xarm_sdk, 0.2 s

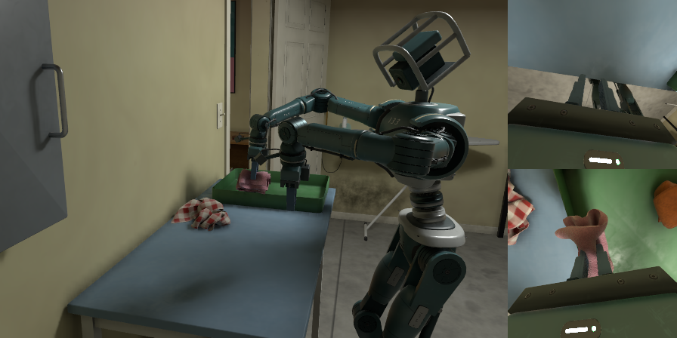R 566 -220 117, 8 -1 -100, -15 -99 -1, 16. L 430 289 182, -2 -17 -99, -14 -98 17, 26. Base. Camera 459 1408 561, 6 -97 -25, -100 -7 2
right.set_servo_cartesian([566.0, -219.5, 117.2, -179.6, -4.8, -8.6])
right.set_gripper_position(121)
left.set_servo_cartesian([429.5, 288.8, 181.6, 170.2, -0.2, -7.9])
left.set_gripper_position(199)
base.move(0.0, 0.0, 0.0)

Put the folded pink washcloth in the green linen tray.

right.set_servo_cartesian([588.5, -260.6, 107.2, -179.9, -5.8, -9.1])
right.set_gripper_position(63)
left.set_servo_cartesian([429.6, 289.0, 181.4, 170.2, -0.2, -8.0])
